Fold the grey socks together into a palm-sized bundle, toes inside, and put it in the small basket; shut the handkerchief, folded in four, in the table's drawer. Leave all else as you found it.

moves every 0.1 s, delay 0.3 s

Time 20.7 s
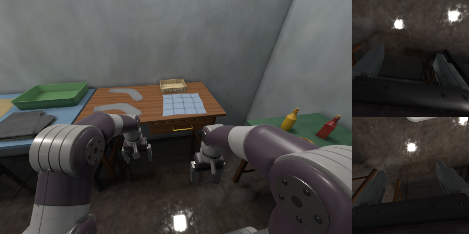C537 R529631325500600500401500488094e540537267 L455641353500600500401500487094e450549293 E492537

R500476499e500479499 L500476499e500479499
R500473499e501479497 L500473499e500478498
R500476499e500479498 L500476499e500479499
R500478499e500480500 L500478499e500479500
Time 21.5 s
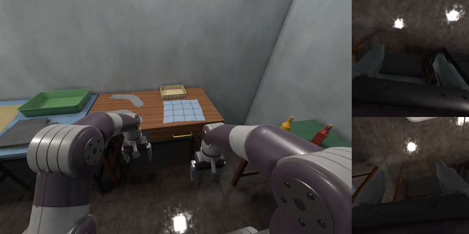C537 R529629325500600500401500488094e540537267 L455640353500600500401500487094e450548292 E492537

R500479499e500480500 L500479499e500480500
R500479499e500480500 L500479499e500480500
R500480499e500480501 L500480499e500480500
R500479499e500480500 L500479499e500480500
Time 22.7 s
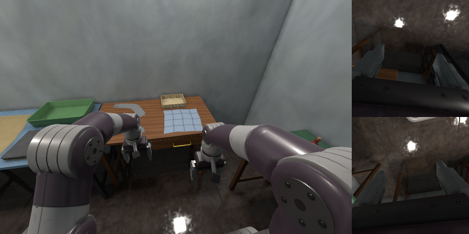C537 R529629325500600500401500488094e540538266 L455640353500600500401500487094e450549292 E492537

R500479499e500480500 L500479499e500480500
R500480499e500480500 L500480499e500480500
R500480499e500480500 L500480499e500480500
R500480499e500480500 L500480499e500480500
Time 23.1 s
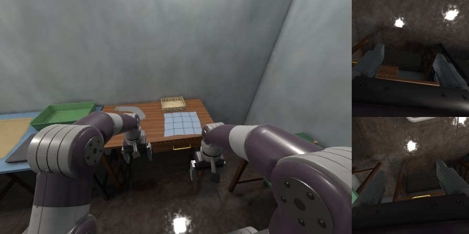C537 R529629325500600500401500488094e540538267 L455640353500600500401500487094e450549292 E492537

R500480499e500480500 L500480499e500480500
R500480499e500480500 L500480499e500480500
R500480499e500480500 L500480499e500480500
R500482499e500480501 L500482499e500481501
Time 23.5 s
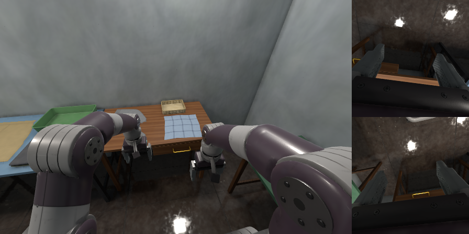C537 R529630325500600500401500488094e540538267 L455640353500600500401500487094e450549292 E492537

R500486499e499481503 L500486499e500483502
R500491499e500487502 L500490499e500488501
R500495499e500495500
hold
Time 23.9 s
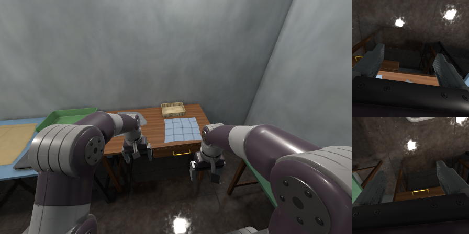C537 R529630325500600500401500488094e540537267 L455641353500600500401500487094e450548293 E492537

hold
hold
hold
hold
B504502500
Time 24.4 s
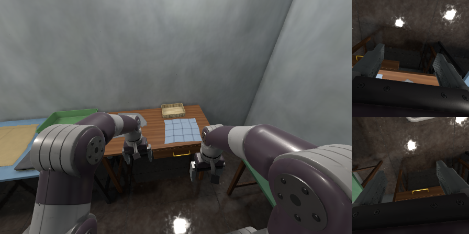C537 R529631325500600500401500488094e540537268 L455642353500600500401500487094e450549293 E492537

B510504500
B517506500
R498500502 L498500502 B524509501
B530512501
B536514501
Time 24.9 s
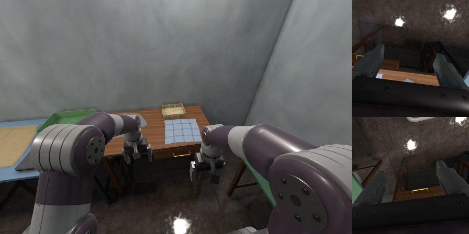C537 R528631326500600501401500488094e539537269 L455641353500600500401500487094e449549294 E492537

B541516501
B546519501
B551521501
B556522502
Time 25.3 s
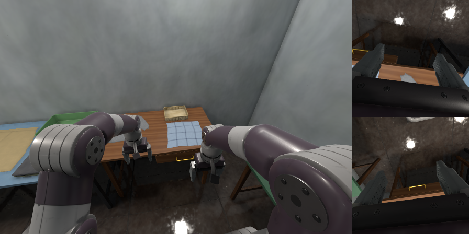C537 R529631326500600500401500488094e539537268 L455641353500600500401500487094e450549294 E492537

B559523502
B562524502
B564525502
B566526502
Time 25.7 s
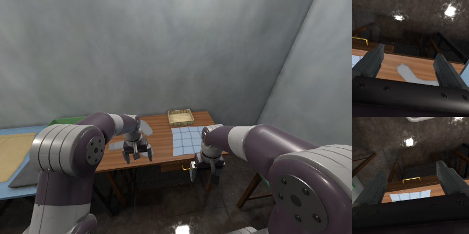C537 R529631326500600500401500488094e539537268 L455641353500600500401500487094e450549294 E492537

B566526501
B567526501
B566526502
B565526502
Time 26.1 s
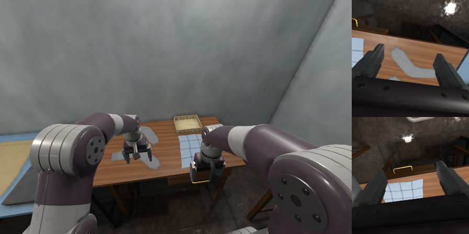C537 R529631325500600500401500488094e539537268 L455641353500600500401500487094e450549293 E492537

B563525502
B560524502
L500499498 B557522501
B554521501
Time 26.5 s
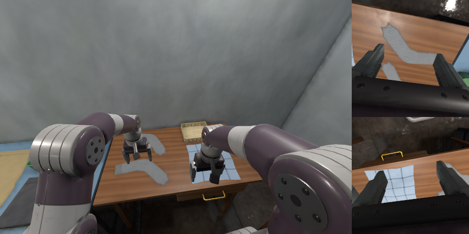C537 R529631325500600500401500488094e540537267 L455642353500600500401500487094e450549293 E492537

B549519501
B544517501
B539515501
B533513501
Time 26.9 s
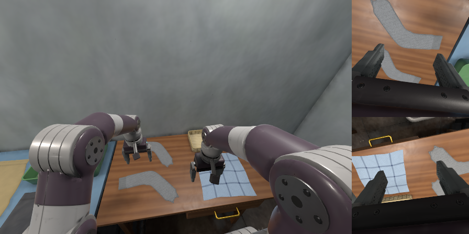C537 R529631325501600500401501488094e540537267 L455642352500600500401500487094e450548292 E492537

B526511501
B520508501
B514505501
B507503500
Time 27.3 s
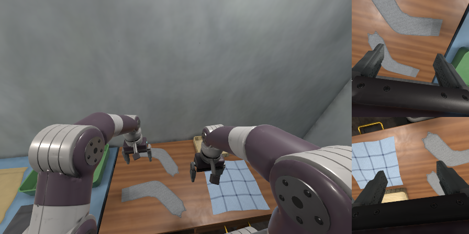C537 R529631325501600500401501488094e540537266 L455642352501600500401500487094e450548292 E492537

hold
hold
hold
hold
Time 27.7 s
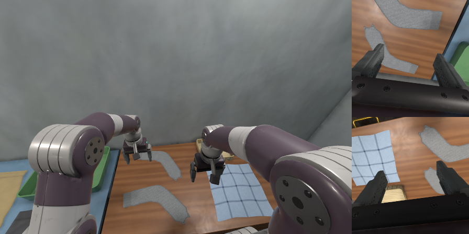C537 R529631325501600500401501488094e540537266 L455642352501600500401500487094e450548292 E492537

hold
hold
hold
hold
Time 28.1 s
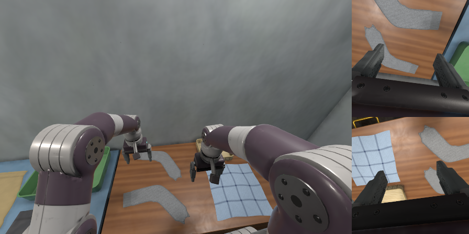C537 R529631326500600500401500488094e540537268 L455641353500600500401500487094e450549293 E492537

E501503
E507521
E517550
E526575
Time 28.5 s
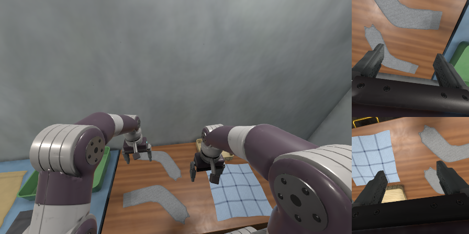C537 R529631325500600500401500488094e540537268 L455642353500600500401500487094e450549293 E492537

E528584
E523569
hold
hold
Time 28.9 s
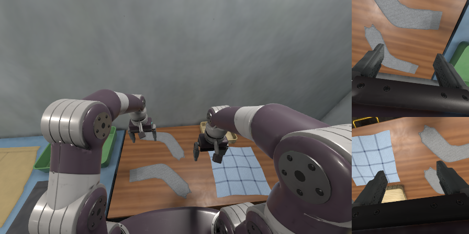C546 R534628325500600500400500493094e542534267 L462638357500600500400500493094e454545297 E495546

hold
hold
hold
hold
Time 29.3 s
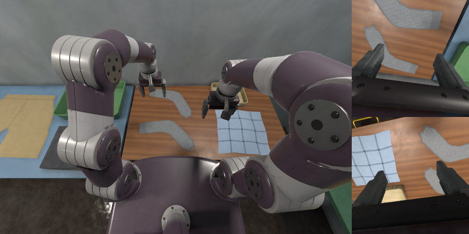C559 R541624326500600500400500501094e544530267 L471634363500600500400500500094e459541304 E500560

hold
R496511507500490500460 L497509510503501499460
R493523516500479500460 L494519523506502498460
R491531522500472500464 L492526531508502497460
R489534525500468500500 L491529535510503497488
R489536525501467500500 L490529535511503498500
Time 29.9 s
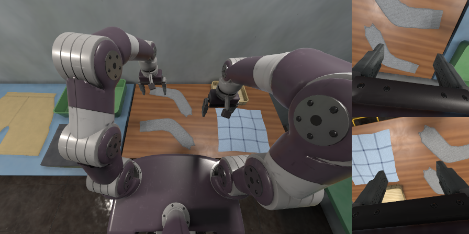C560 R541626328500600500400500495080e544530270 L472635365501600502400501501086e459542306 E500560

R489536524501467501500 L491529535511503498500
R489535524501467501500 L491528534512503498500
R489535525502467501500e490521542 L491528535512503499500
R489536525502466500500e490523540 L490529535512502499500
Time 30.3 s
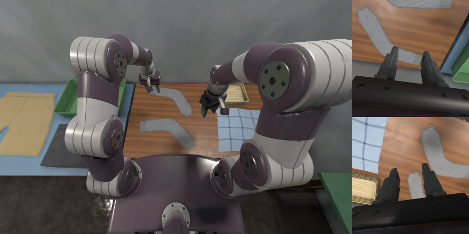C560 R537640337501600499412500452044e542534288 L468648379505599514400504506044e458549315 E500560

R489536525501466500500e490527538 L490529535512502499500
R489536525501467501500e491529535 L490529535512503500500
R489535525501467501500 L491528535511503500500
R489536525502467501500 L491528535512502500500
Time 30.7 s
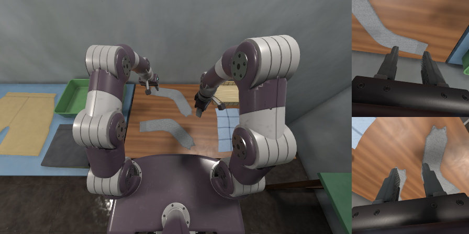C560 R532657349501600499446500416044e538544307 L464661395508595529401505511044e456560325 E500560

R489536525502467501500 L490528535512502500500
R489536525501467500500 L490528535512502500500
R489536525501469500500 L491529534511502501500
R490535525502476501500 L491529532509501501500
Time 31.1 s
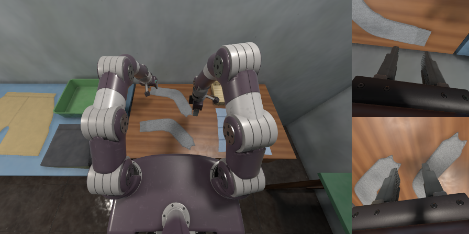C560 R528673360500600499493499400044e534557321 L460674410510590543401504515044e453575333 E500560

R490533524502483501500 L492529529507501500500
R491530520501491500500 L494526524
R493524516501497500500 L495522518
R496513509 L497513510
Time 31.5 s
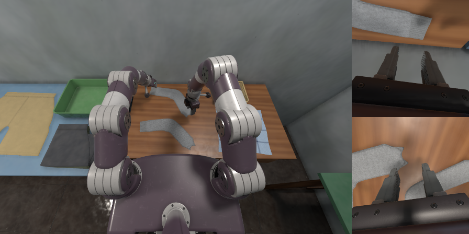C560 R524689371500600499536499407044e531574331 L456687425511583555402501518044e451594339 E500560

hold
R500499500
hold
hold
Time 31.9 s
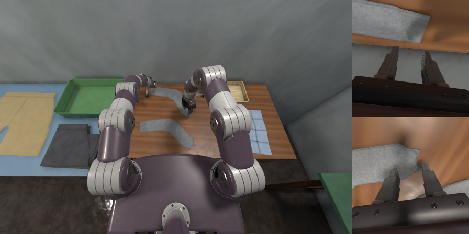C560 R521699377500600499544499410044e529586336 L454697433511581557402501519044e449610342 E500560

hold
L500499498
hold
hold
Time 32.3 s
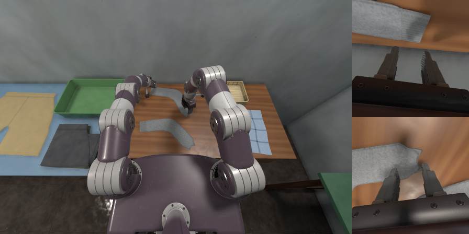C560 R521699378500600500544500410044e529586336 L454697434511581558402501519044e449611342 E500560

L500498498
hold
hold
R500510499 L500510498499500501500
R499521499 L500521498497500501500
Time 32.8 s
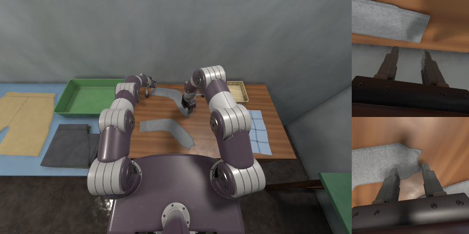C560 R521699378500600500544500410044e529586336 L454697433511581558402500519044e449610342 E500560

R499522499 L501522498
R500517499 L500517499
R501512499 L500512498
R501509498 L500508498
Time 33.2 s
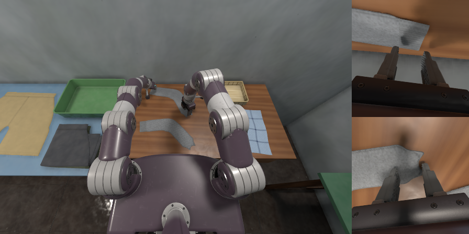C560 R520705378500600500544500410044e528590337 L454703433511583555402500519044e449615343 E500560

R501508498 L500504498
hold
L500504499499500501500
hold
